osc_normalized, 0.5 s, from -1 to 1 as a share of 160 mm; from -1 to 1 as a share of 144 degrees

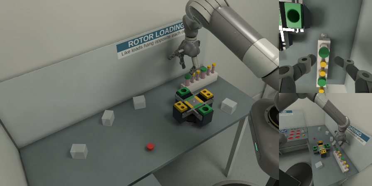R 387 -532 174, 2 -2 -100, 67 -74 3, 43, tips 0 -34 176, 30 124 157, 0 32 178, -30 125 157. Base. Camera 412 621 980, 17 -74 -65, -98 -17 -6

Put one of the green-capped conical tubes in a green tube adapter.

[-0.017, 0.001, -0.168, 0.000, 0.000, 0.000, 0.44, 0.000, 0.000, 0.000, 0.000, 0.000, 0.000, 0.000, 0.000, 0.000, 0.000, 0.000, 0.000, 0.000, 0.000, 0.000]
